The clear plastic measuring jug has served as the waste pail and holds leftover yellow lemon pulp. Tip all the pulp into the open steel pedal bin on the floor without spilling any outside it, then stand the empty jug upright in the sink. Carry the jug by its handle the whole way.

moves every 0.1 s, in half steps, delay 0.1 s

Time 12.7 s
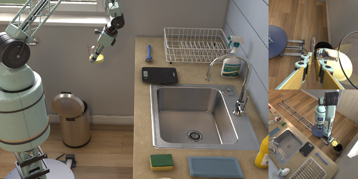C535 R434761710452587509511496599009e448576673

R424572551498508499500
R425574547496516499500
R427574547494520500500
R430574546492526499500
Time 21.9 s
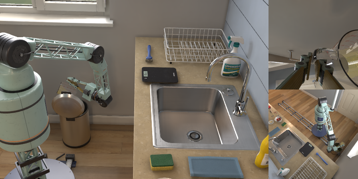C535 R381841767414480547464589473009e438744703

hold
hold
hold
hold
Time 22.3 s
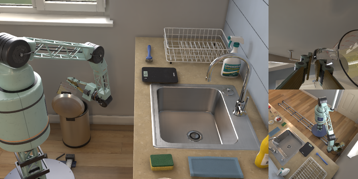C535 R381841767414480547464589473009e438744703

hold
hold
hold
hold
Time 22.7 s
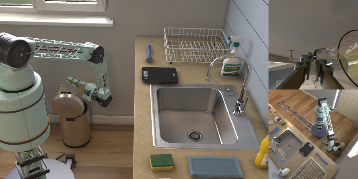C535 R381841767414480547464589473009e438744703

hold
hold
hold
hold
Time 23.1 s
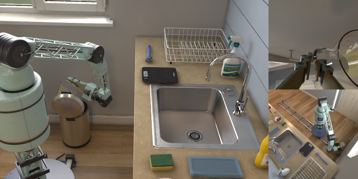C535 R381841767414480547464589473009e438744703

hold
hold
hold
hold
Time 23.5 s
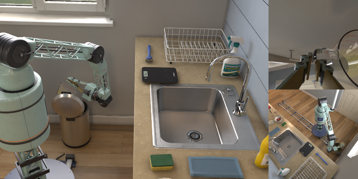C535 R381841767414480547464589473009e438744703

hold
hold
hold
hold
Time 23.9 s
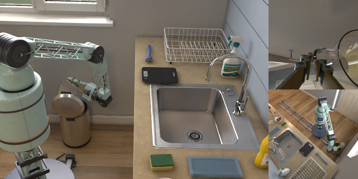C535 R381841767414480547464589473009e438744703

hold
hold
hold
hold
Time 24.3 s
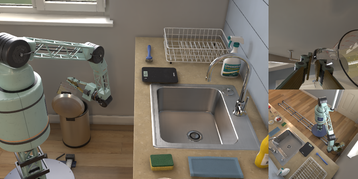C535 R381841767414480547464589473009e438744703

hold
hold
hold
hold
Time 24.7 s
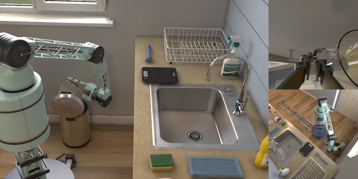C535 R381841767414480547464589473009e438744703

hold
hold
hold
hold
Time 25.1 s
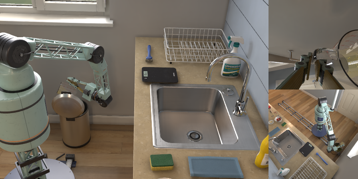C535 R381841767414480547464589473009e438744703

hold
hold
hold
hold
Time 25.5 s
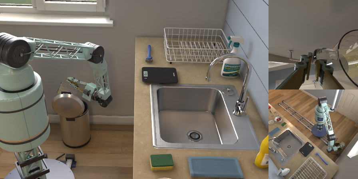C535 R381841767414480547464589473009e438744703

hold
hold
hold
hold
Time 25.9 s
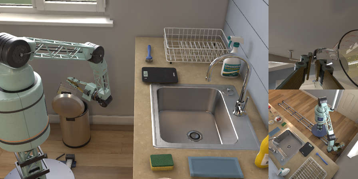C535 R381841767414480547464589473009e438744703

hold
hold
hold
hold
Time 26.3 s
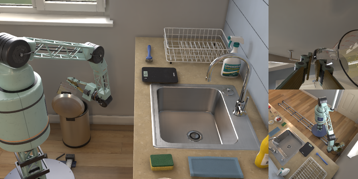C535 R381841767414480547464589473009e438744703

hold
hold
R494500500499500496500
R487500500501498492500
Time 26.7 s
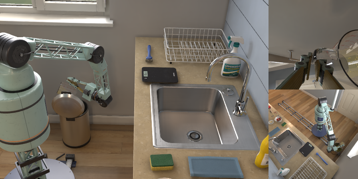C535 R381841767414480548465590473009e438743703

R477502501501498485500
R466506499501496479500
R454508497499494470500
R444510496499492464500
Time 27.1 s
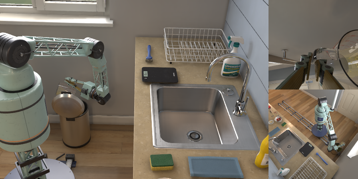C535 R374842767412492547477594474009e437733709

R442512496499492460500
R442516496499492458500
R443520494499490458500
R444524492501490458500
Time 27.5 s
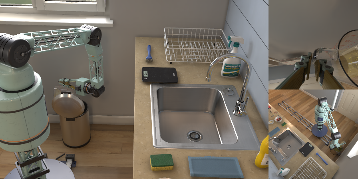C535 R362846766412517545505596474009e431714719

R448524493501492458500
R450522492501492458500
R454518491499492458500
R459512491499492458500
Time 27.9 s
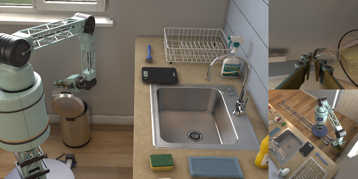C535 R352851765419541542533591477009e420698728

R475498487501492460500
R491482484502488463500
R515462480502484469500
R532446475503480472500
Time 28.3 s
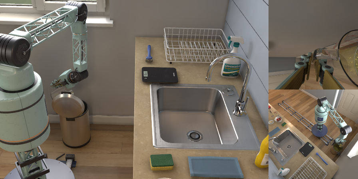C535 R349848761430560538558580482009e410679733

R552428471504478476500
R563418468503476478500
R570414466503476480500
R573412465504476480500
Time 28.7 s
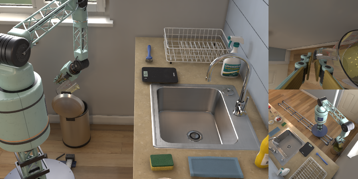C535 R361832755436570531572569494009e416655730

R573412465504476480500
R573412465504476480500
R571412463506478481500
R572412461508478482500
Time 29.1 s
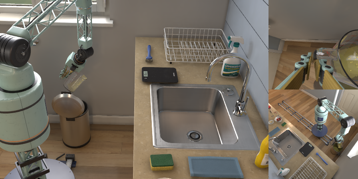C535 R376814747442577526581558509009e423631721

R572414461509478480500
R572416461509476480500
R571414458508476482500
R571414456510476482500
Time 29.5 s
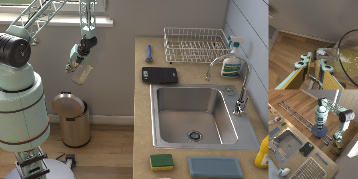C535 R390797738450583524586544526009e429609710

R570416456512478483500
R570416456512478483500
R570416454514478484500
R571416452514478484500
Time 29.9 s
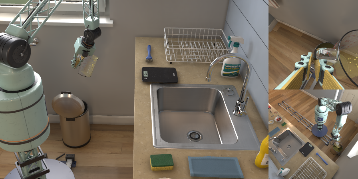C535 R404779728457586526585530543009e434589695

R570418449514480484500
R570418449513482485500
R568420447513486485500
R569422445513490487500
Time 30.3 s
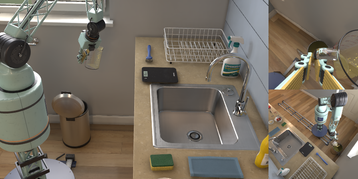C535 R418763717463588530582515555009e438572677

R568422442513494487500
R568424441512498489500
R570428437509502491500
R572430436509508491500
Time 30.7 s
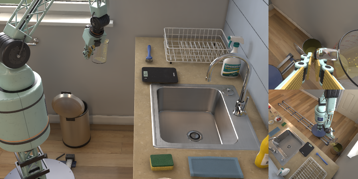C535 R432747705470588538582503558009e441557657

R573434434507514492500
R571438431506520494500
R575444428504524495500
R576448424503530497500
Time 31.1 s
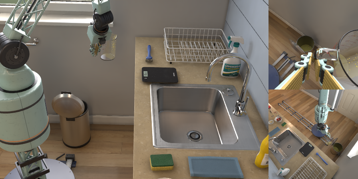C535 R444736692478587545587497549009e441549641

R578452423501534496500
R577458422499538497500
R578464423499540497500
R580468423499540497500
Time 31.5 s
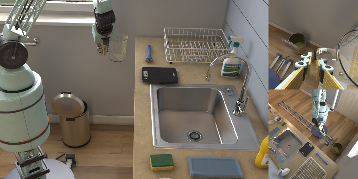C535 R459727676491586550596495526009e440540622

R583472422499540497500
R585476423499542497500
R587482423499542497500
R589486422499542497500
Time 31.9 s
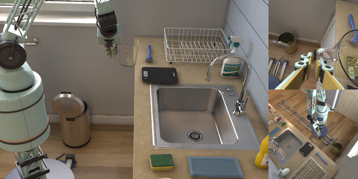C535 R477721658507586550600495495009e439535604

R593490423497540497500
R595492424497538497500
R596496427497536497500
R599500425499536496500
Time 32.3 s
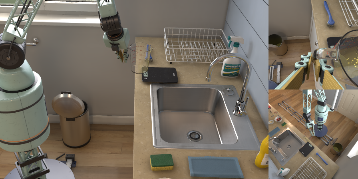C535 R495720642519587546595496469009e442535595

R600504428499532496500
R600508428497530495500
R601514430497528497500
R601518432497526495500
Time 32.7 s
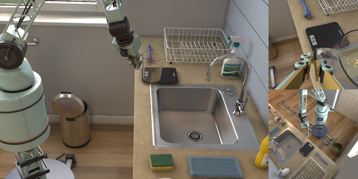C535 R514722627528587541587495451009e449539587

R600524434497522495500
R600528434497522495500
R600534434499520497500
R597538436499518497500
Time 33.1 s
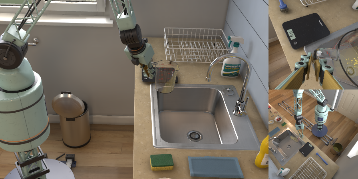C535 R533729613533587537579495440009e460546581

R597544437499516497500
R594548441501516498500
R592552440501514498500
R590556439499512497500
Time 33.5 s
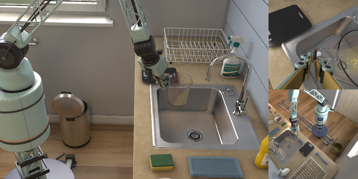C535 R551739601535587534574497433009e473558574

R590558439499510496500
R585556442
R555534461
R524510485
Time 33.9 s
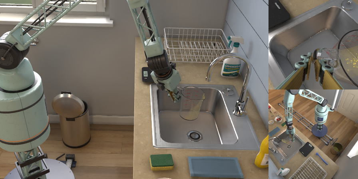C535 R565751590535587534572498430009e484570566

R507496498
hold
hold
hold
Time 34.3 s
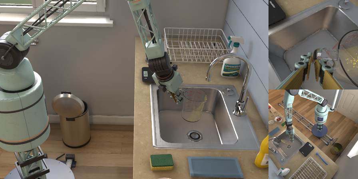C535 R566750590537587532571496429009e484570567

R532524475498502499500
R563552451
R582570437
R580566438499500496500
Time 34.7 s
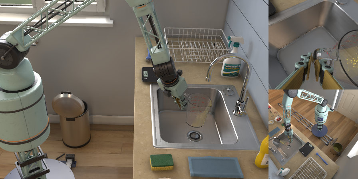C535 R576760582535588532571497429009e491581561

R571560444
R565564450498502493500
R552564458
R538560468
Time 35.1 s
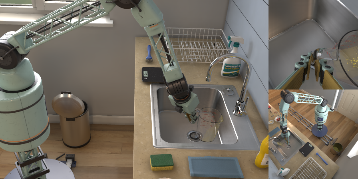C535 R588773571536587532571496430009e500596554

R525552483
R513540492
R506526496
R501518498
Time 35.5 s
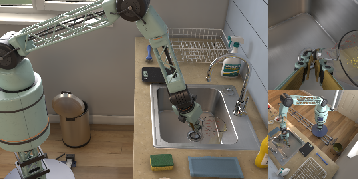C535 R591782568538587532571495429009e504605552

R500508500
hold
hold
hold
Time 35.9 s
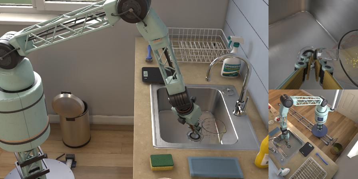C535 R591783568538587532570495429009e504606552

R500500500
R500504500
R500508500
R503512499499500497500
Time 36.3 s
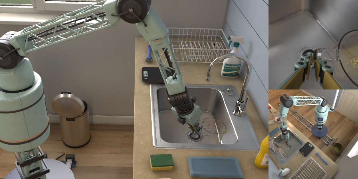C535 R591784568538587532570495429009e505606552

R503510499
R500510500
R498510499
R500512500
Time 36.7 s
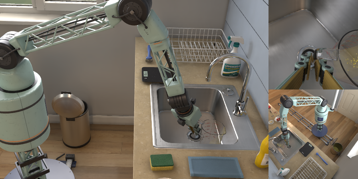C535 R591786568539587531570494429009e505608552

R500512500
R500498500
hold
hold
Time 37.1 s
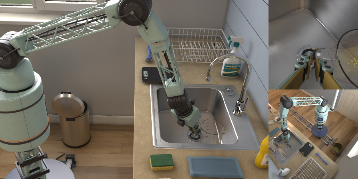C535 R591787568539587531570494429009e506608552

hold
hold
hold
R500500500500500500514
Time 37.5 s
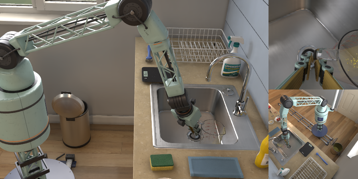C535 R591787568539587531570494429009e506608552

hold
hold
hold
hold
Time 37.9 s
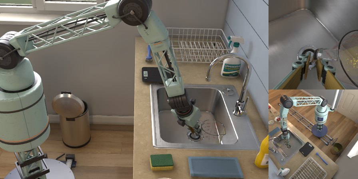C535 R591787568539587531570494429023e506608551

hold
hold
R500498500
R497494497
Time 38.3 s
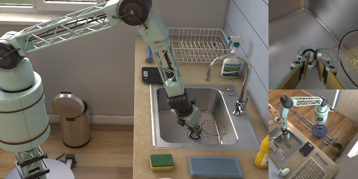C535 R591787568539587531570494429023e506608552

R494484494
R489474490
R485466489
R482460485
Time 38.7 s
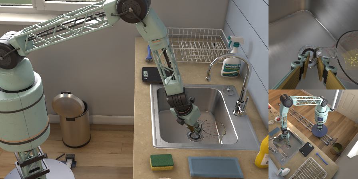C535 R589782567539587531570494429023e503604550

R480456483
R477446480
R470436477
R468426475501500503540
